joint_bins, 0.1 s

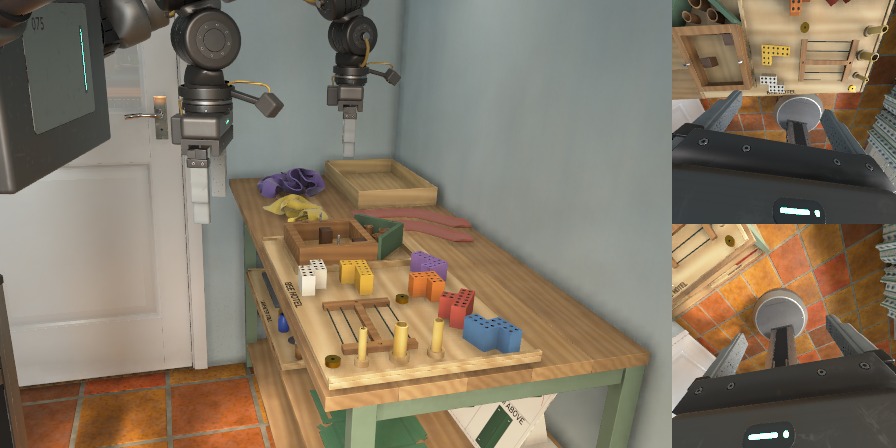R joints 113 19 -98 136 -74 15 -152, 366 -123 348, 0 0 -100, 0 -100 0, 110. L joints 116 33 -121 94 -72 21 149, 560 296 343, 0 0 -100, 0 -100 0, 110. Torso joints 840. Base. Camera 524 -913 593, 1 94 -33, 100 0 3

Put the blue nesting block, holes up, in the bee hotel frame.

128 128 128 128 128 128 128 255 128 128 128 128 128 128 128 255 128 135 128 116
